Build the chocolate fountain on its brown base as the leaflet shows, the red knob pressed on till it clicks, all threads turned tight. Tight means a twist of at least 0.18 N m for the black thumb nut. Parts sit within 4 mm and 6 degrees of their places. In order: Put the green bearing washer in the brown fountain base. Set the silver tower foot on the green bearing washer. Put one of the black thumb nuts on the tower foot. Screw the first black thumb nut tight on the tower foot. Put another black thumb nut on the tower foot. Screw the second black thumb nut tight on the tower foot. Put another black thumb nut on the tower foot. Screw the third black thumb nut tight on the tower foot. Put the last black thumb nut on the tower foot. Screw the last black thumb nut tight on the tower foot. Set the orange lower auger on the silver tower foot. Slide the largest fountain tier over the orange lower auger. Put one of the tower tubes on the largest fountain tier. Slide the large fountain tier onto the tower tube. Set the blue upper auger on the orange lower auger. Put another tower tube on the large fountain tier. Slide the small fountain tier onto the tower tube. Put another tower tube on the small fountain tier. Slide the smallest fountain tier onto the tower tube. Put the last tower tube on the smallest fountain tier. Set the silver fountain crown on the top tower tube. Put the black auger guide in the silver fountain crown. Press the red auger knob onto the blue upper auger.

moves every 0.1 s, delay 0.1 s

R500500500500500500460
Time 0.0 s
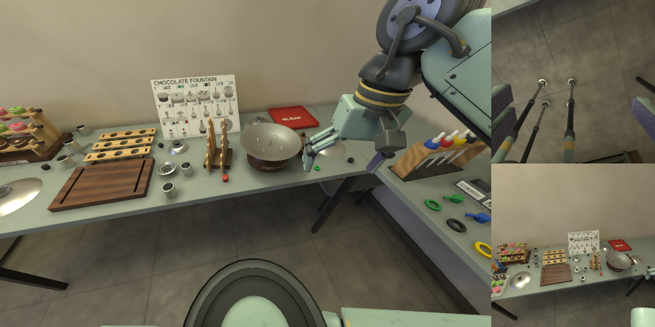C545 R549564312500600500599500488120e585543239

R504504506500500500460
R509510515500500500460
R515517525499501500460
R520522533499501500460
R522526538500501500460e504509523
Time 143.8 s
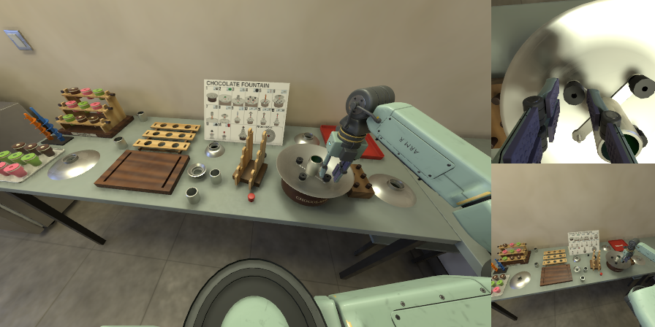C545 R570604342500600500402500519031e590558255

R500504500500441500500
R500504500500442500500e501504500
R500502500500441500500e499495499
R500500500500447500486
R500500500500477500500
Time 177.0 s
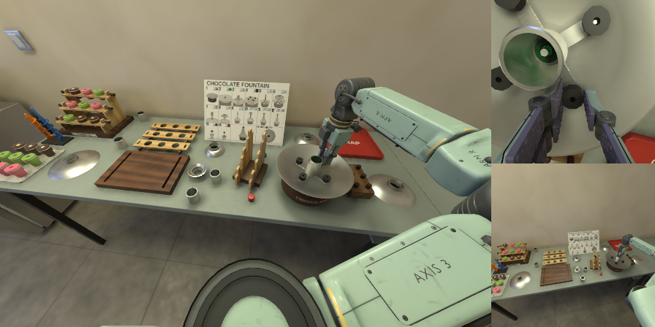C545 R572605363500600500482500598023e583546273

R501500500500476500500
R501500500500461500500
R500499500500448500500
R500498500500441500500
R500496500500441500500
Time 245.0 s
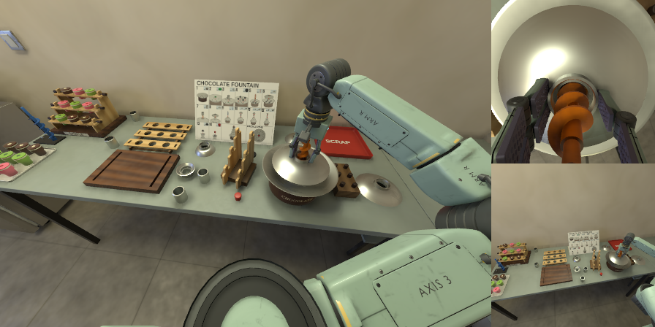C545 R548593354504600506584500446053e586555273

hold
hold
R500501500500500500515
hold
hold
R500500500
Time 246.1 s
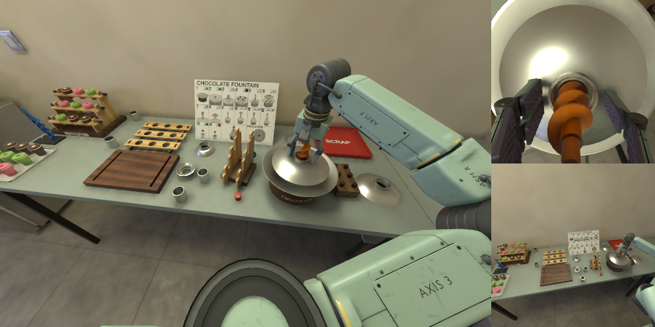C545 R548592354503600506584500446068e586555273

R488478481
R482482476500502500494
R478488475500505500500
R471493479500510500500
R461496487501515499500
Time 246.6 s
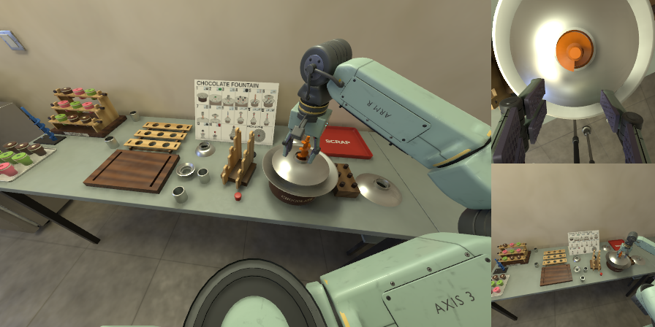C545 R538583343505600507581500441062e585549268

R454499495501518499500e484473515
R449501500501519499500e480473524
R448503503501519499500e480486537
R446506505501519499500e479498548
R448510506501518499500e476500548
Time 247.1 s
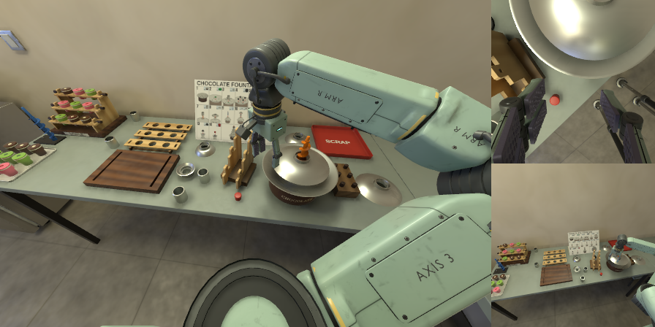C545 R515582341510599507560500420062e577537279

R446513507501519499500e471501549
R449516508501519500500e468503546
R452519511501518500500e468509545
R453522514500519500500e465513545
R456525516500519500500e464510538
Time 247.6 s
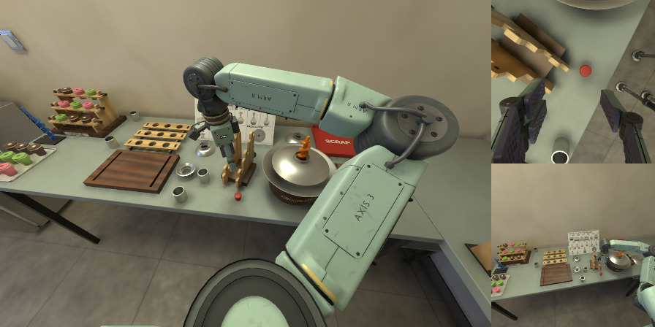C545 R487590345514599504528500404062e560539305

R457527519501519500500
R459528521501518501500
R462528523501516501500
R464528523501514501500
R471524520501510501500
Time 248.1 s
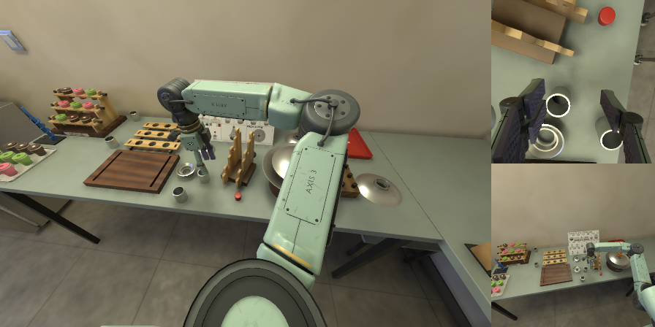C545 R464605355515599498495499400062e539544323

R480517515501507501500
R488510510501504501500
R495504505
hold
hold
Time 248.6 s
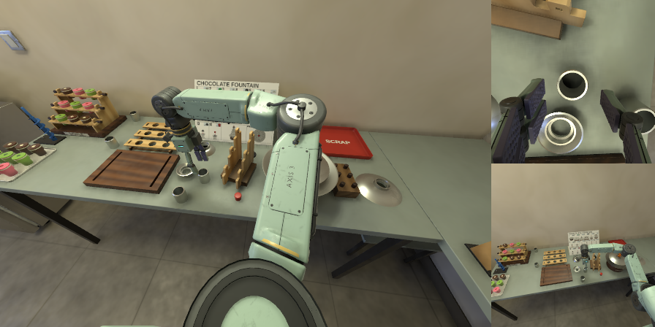C545 R454613362514599497483500401062e528548329

hold
R502509500
R503518500
R503523500
R502523500500500501500
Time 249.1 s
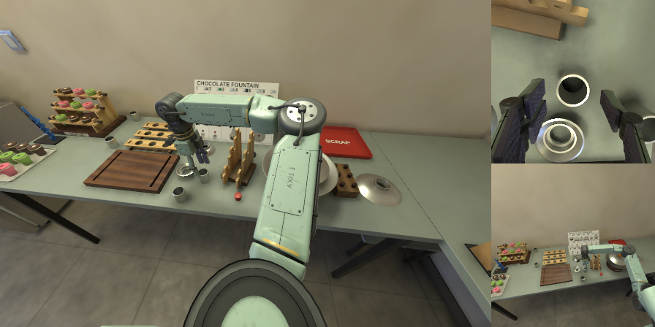C545 R455618362514599498483500401062e529550329

R501518500
R501513500
hold
R500502500
hold
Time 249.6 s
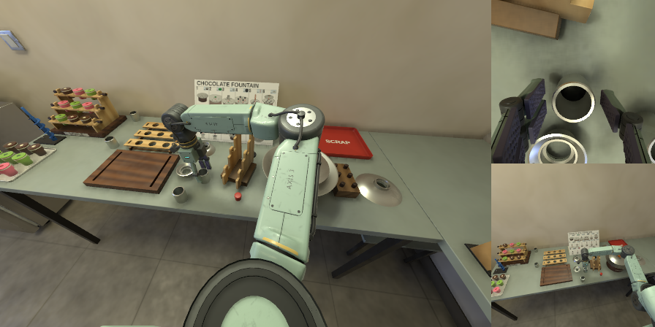C545 R455625362513599498483500401062e530554330

R500500500500500500473
hold
hold
hold
hold
hold
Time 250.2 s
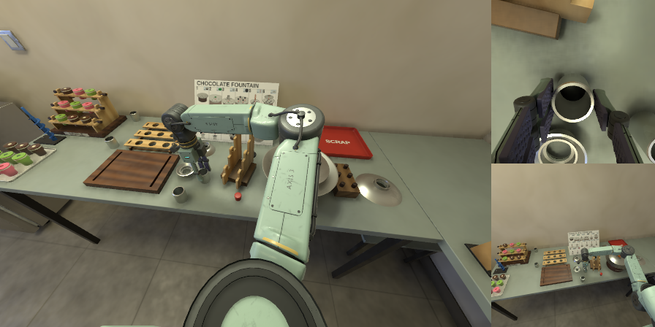C545 R455625362513599498483500401044e530554330

hold
hold
hold
hold
R500490500
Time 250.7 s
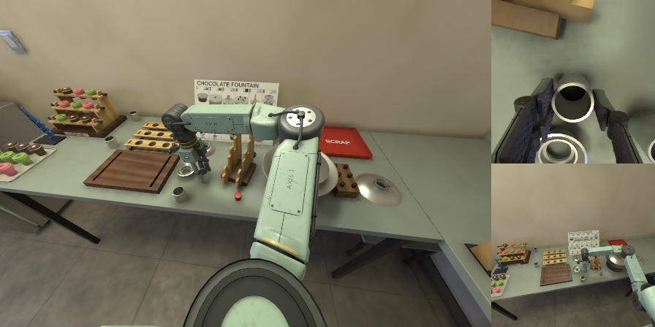C545 R455625362513599498483500401043e530554330

R501479500
R504469500500495499500
R509463499500490499500
R518459498500486499500
R527460498500483499500
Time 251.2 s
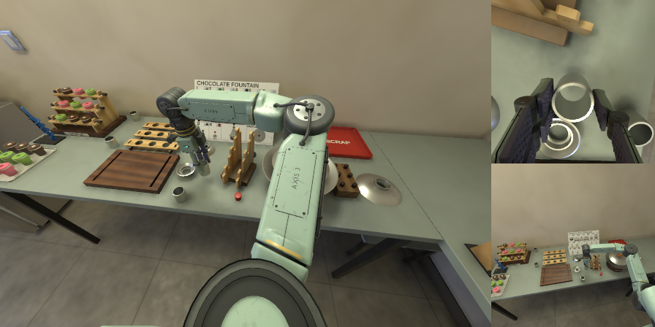C545 R457613362514599499490500400043e532548328

R533462498499482498500
R536464498499482498500
R538467497500483499500
R541469497500483499500
R542471497500482498500
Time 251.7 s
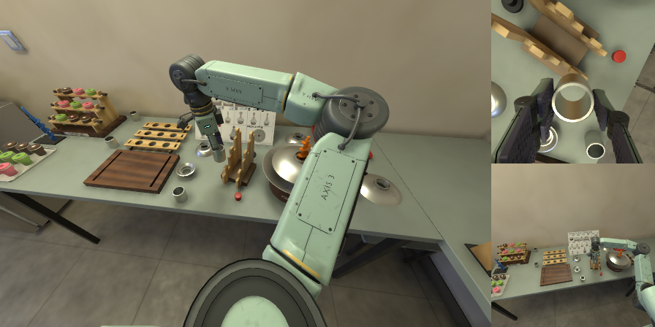C545 R475593361515599504523500403043e546540317

R541472497500482498500
R541473498500482499500
R542475498500482499500
R541478498500483499500
R542478498499483500500
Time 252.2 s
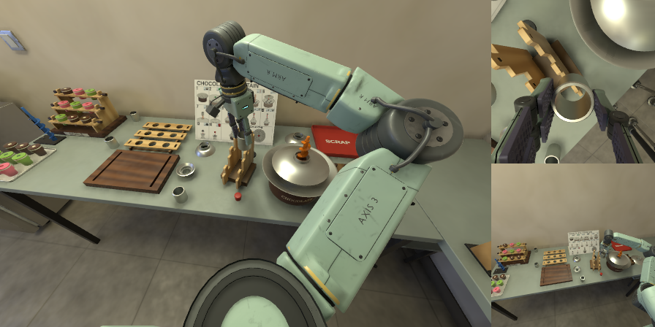C545 R500576359514598511557501418043e561539304

R543480499499482500500
R543482498499482500500e519502474
R544483498499482500500e516496471
R545482498499483500500e515497472
R543484497499485501500e511493473
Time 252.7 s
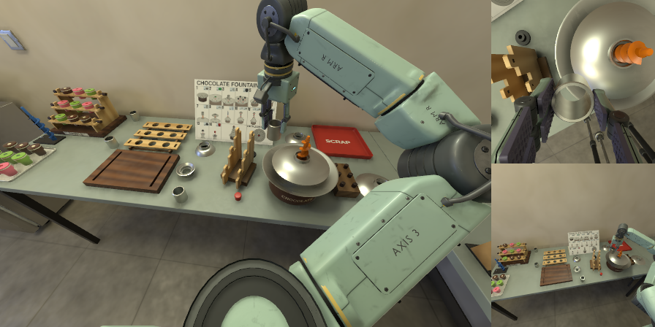C545 R521566358510599513579500439043e573541290

R540487498498487500500e508494478
R532489498499490500500e506499486
R522493499499494500500
R511497500
hold
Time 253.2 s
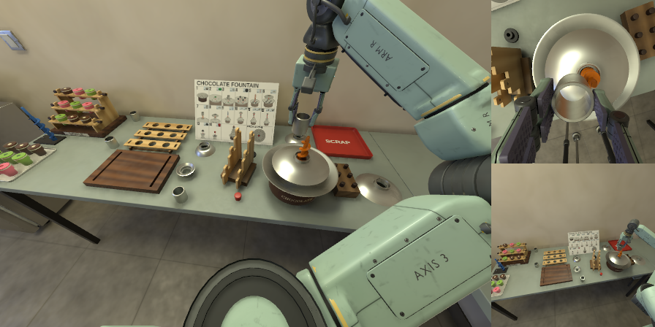C545 R541560357505599512590500457043e577540280

hold
hold
hold
R506501497
R513503493
R516505492
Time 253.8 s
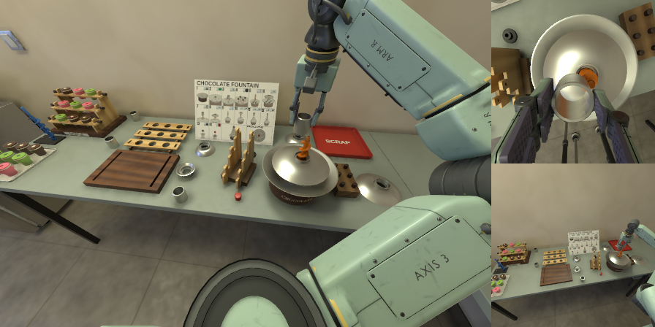C545 R541560357506599512590500457043e578541280

R514506494e505500485
R508509497e503496485
R502511498e502496489
R500512500e503501494
R500512500e503505497
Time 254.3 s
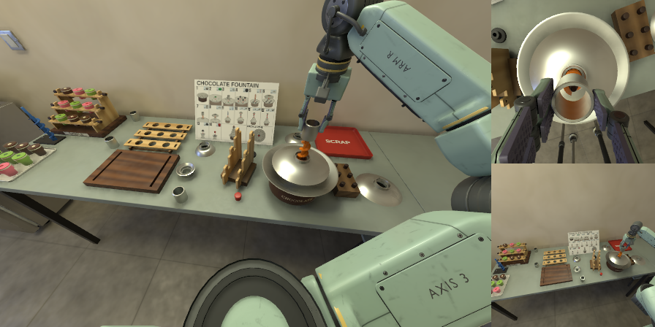C545 R548564354506599512590500457043e580541273

R500512500
R500512500
R501512500
R500512500
R500514500
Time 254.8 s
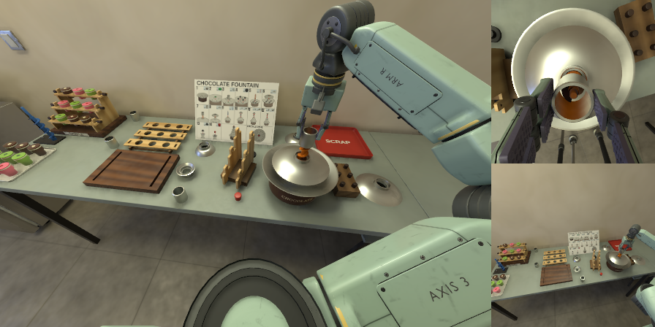C545 R548571354506599512590500457043e582544272

R500516500
R500519500
R500521500
R500517499
R501511499
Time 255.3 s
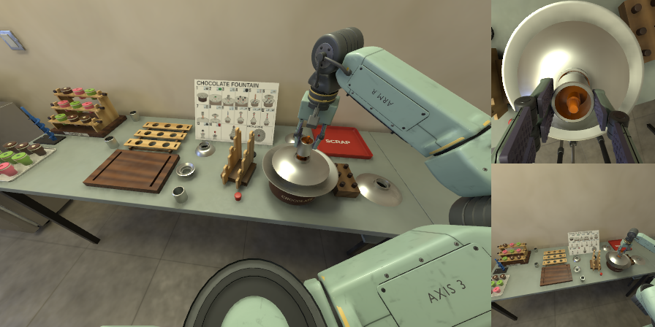C545 R548579354506599512590500457043e584548271

R500508500
R500507500
R500504500
hold
hold
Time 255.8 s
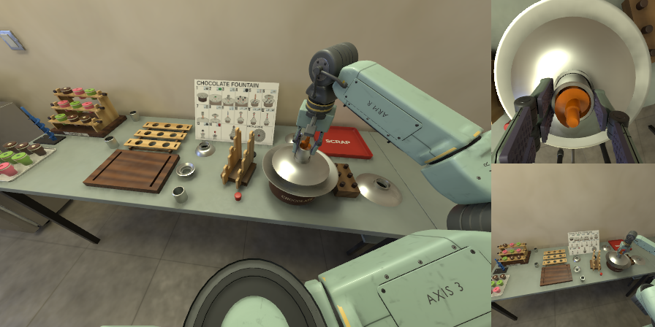C545 R548585354506599512590500457043e585551271

R500500500500499500515
hold
hold
hold
hold
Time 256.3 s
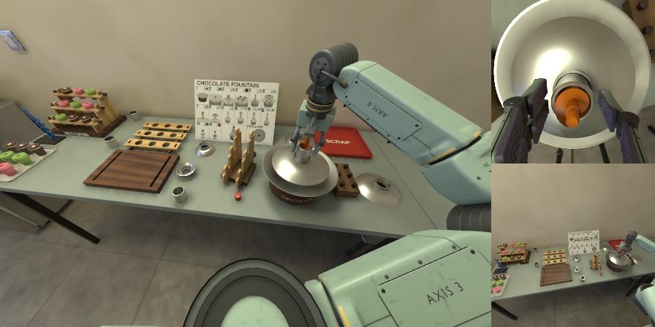C545 R548585354506599512591500458058e585551271

hold
R498497496
R495490490
R492482482
R489477477
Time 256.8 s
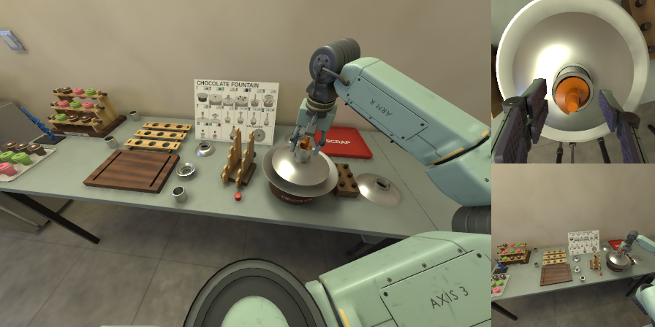C545 R546582351506599512591500458058e585550270

R491478476500501500512
R495482478499502500500
R507488480498503501500
R523494482498503502500e503499477
R538501485497504502500e501494468
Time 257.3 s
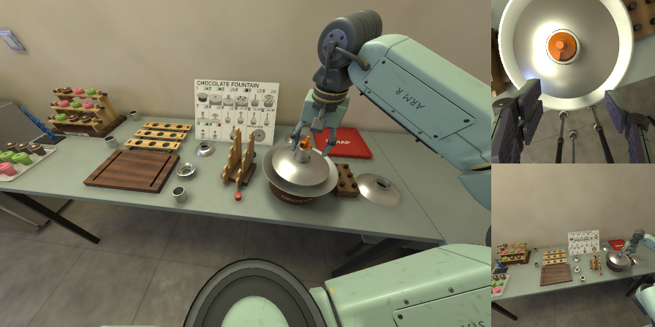C545 R545573340506599512590500456070e585545262

R546507488497504501500e501497471
R550512492498504501500e505510478
R550517497499503501500e506515485
R549521502499503500500e502506487
R546524506500503499500e500500491
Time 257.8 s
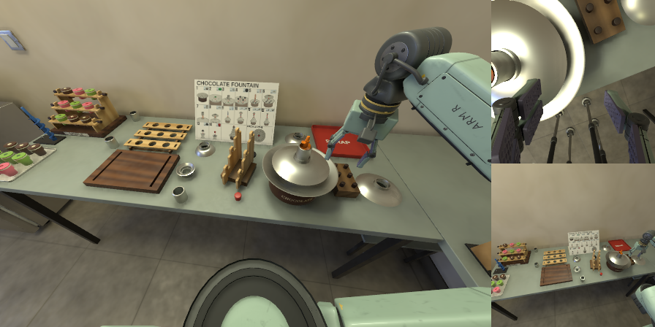C545 R571579335503600507586501449070e587548248

R545525509501503499500e502506497
R544527512501503499500
R543529514500505499500
R543528514500506499500
R544527514501507499500
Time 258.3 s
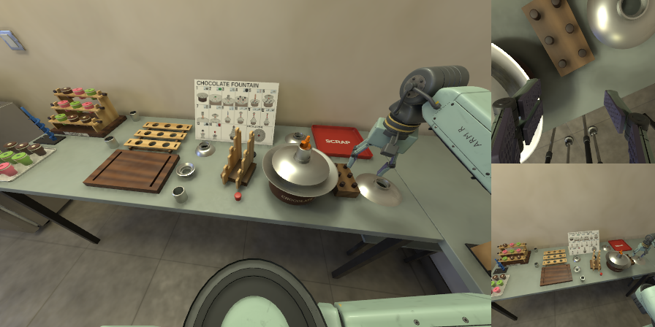C545 R596593341504600507582501443070e589553248

R544527514501508499500
R544527513500508499500
R544526512500508499500
R544525513500507499500
R541523512500506499500
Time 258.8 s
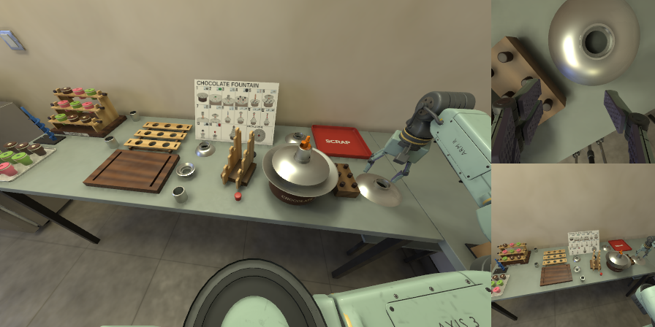C545 R620607347504600506573501431070e590561257

R535520510500505499500
R526515508500504499500
R515508505
R506503503
hold
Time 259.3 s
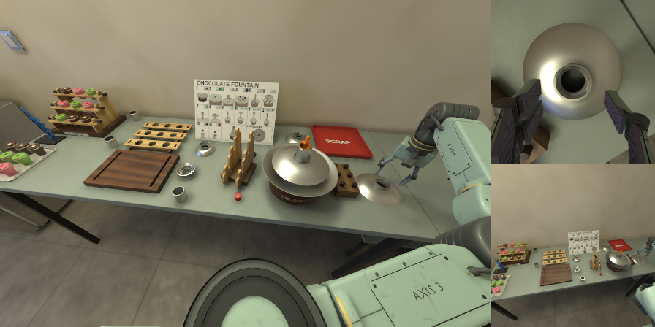C545 R634616351505600505568500427070e589566268

hold
hold
hold
R500508501
R501516502
R501521502
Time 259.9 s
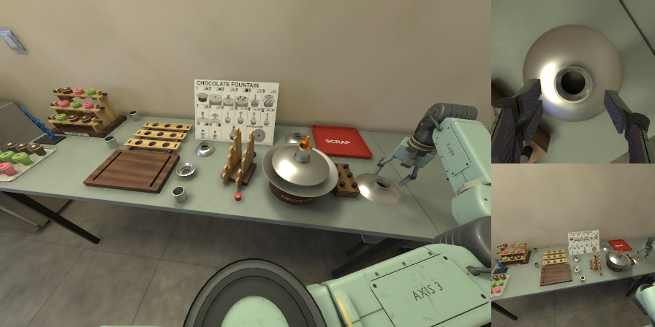C545 R634617351505600505568500427070e589566269

R500520501
R500516500
R501512500
R500506500
R500502500
